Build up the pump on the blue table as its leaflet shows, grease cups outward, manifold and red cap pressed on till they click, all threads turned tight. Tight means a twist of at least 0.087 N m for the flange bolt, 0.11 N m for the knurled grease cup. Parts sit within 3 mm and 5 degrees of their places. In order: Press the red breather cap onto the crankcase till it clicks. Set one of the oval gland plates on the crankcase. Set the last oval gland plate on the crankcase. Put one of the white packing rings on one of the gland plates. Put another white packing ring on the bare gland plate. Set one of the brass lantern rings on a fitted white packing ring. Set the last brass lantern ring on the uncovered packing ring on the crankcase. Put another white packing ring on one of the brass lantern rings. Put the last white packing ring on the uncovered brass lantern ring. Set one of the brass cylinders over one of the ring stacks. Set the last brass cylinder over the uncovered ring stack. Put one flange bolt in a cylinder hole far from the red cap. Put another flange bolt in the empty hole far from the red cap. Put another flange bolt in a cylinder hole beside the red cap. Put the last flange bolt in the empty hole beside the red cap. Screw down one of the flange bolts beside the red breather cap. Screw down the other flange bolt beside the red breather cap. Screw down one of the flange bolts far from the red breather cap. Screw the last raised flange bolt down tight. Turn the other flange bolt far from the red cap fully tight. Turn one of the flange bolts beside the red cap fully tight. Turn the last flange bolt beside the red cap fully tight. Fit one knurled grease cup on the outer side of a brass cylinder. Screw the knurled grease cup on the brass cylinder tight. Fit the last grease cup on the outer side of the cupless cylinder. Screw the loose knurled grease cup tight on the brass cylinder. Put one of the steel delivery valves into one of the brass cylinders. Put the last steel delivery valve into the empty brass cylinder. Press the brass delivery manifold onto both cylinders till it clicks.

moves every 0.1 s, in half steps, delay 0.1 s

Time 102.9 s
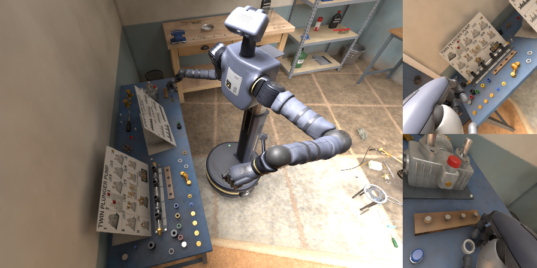C551 R427764593492599490414498551018t517524606i517570608m506544574r490540566l479539560e531714574 L528676335500600500600500501023t517479606i516427608m506456574r490460566l479461560e622650361

R500506500
R500506500
R500508500
R500508500
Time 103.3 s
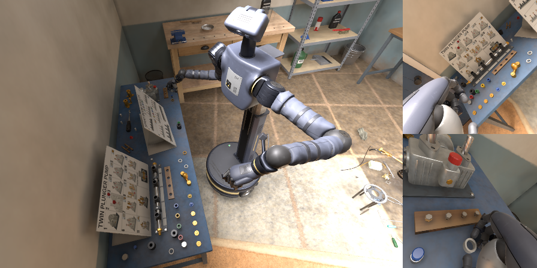C551 R427765593492599490414498551018t517524606i517570608m506544574r490540566l479539560e531715573 L528676335500600500600500501023t517479606i516427608m506456574r490460566l479461560e622650361

R500500500
hold
Rt500499501
hold
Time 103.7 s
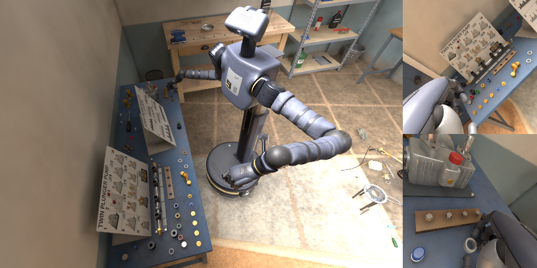C551 R427765593492599490414498551018t517524606i517570608m506544574r490540566l479539560e531715573 L527676335500600500600500501023t517479606i516427608m506456574r490460566l479461560e622650361

hold
hold
R498500500502500498500t501502501i500497500
Rt501511500i501489500
Rt500502499i500498499m500500499l500500499
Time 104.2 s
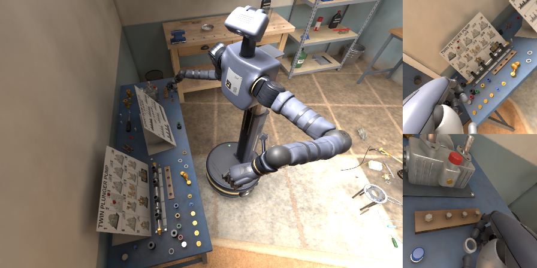C551 R426765593493599491414498551016t517525607i517569608m506544574r490540566l479539560e531715573 L528676335500600500600500501023t517479606i516427608m506456574r490460566l479461560e622650361

Rt500504498i500497498m500500497r500500497l500500497
Rt500503498i500498497l501500497
Rm500500497r500500497
Ri500497499m500500497r500500497l501501497
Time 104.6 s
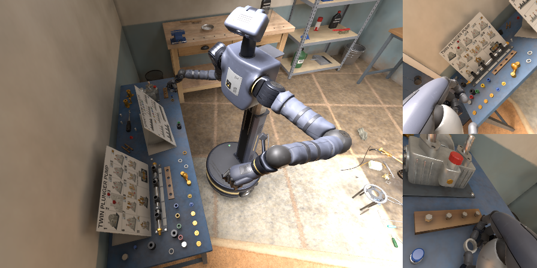C551 R426765593493599491414498551009t517530605i518565606m506544572r490540564l479539557e531715573 L528676335500600500600500501023t517479606i516427608m506456574r490460566l479461560e622650361

Rt501503499i501496499m500500497
Rm500500497r500500497
Rm500500497r500500497l500500498
R500498500t500504499i500496499m500500497l500500498
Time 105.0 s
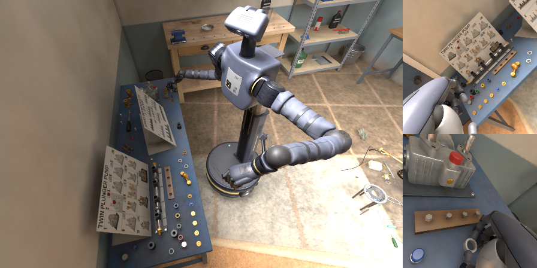C551 R426765593493599491414498551009t518530606i518564607m506544568r490540560l479540555e531715573 L528676335500600500600500501023t517479606i516427608m506456574r490460566l479461560e622650361

R500482500m500500497r500501497l500500498
R500466500
R498462500i501495499m500501498l500501498
R500472500
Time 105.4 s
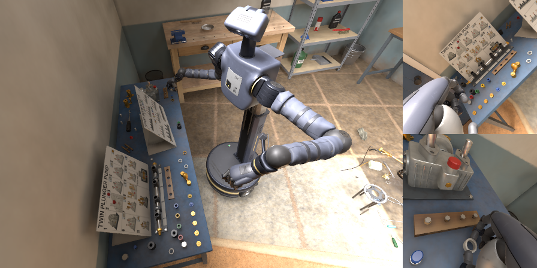C551 R426761593493599491414498551009t518530606i518564607m506544565r490541557l479540552e531714575 L527676335500600500600500501023t517479606i516427608m506456574r490460566l479461560e622650361

R500484500m500501498r500501499
hold
hold
Rr499501499l500501500
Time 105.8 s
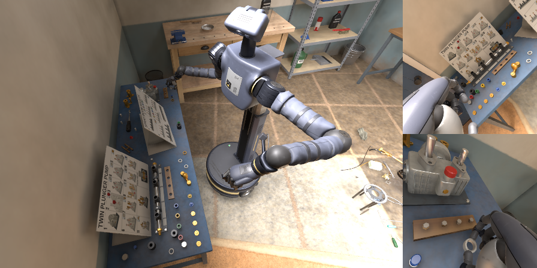C551 R426758593493599491414498551010t518530606i518564608m506545562r490542556l478541551e531713575 L527676335500600500600500501023t517479606i516427608m506456574r490460566l479461560e622650361

R498498498
R489484494
R475464489500502500500
R458440482
R444422475
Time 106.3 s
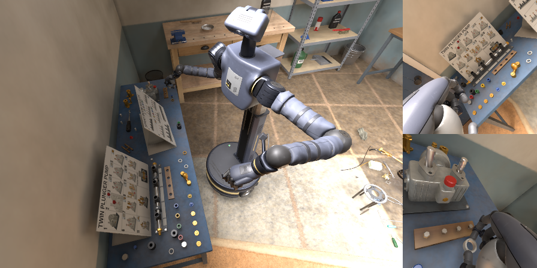C551 R421751590493599491415498552010t518530606i518564608m506545562r490542556l478542551e526713576 L528676335500600500600500501023t517479606i516427608m506456574r490460566l479461560e622650361

R432410467
R425408462500502498500
R417422456
R414442450
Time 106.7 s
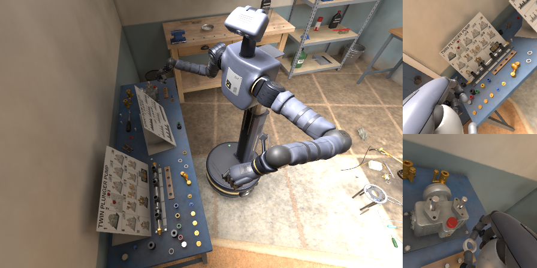C551 R406733582493599491415499553010t518530606i518564608m506545562r490542556l478542551e507710579 L528676335500600500600500501023t517479606i516427608m506456574r490460566l479461560e622650361

R418466448500502500500e411478492
R426486450
R440502457
R452508467498502500500
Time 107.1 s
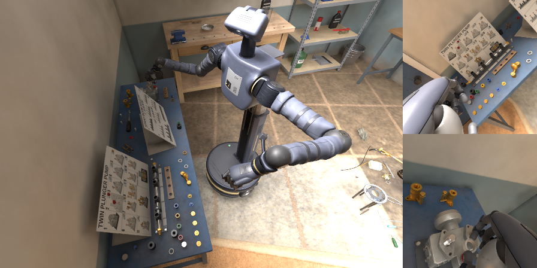C551 R390729572494599491416499554010t518530606i518564608m506545562r490542556l478542551e490706576 L527676335500600500600500501023t517479606i516427608m506456574r490460566l479461560e622650361

R471516479
R488520490
R499514496
hold
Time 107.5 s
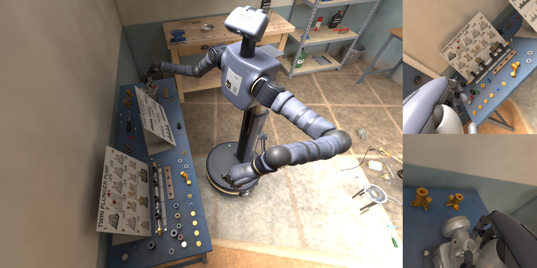C551 R386732569494599491416500555010t518530606i518564608m506545562r490542556l478542551e487706573 L527676335500600500600500501023t517479606i516427608m506456574r490460566l479461560e622650361

hold
hold
R500502500
R500506502
R501508504
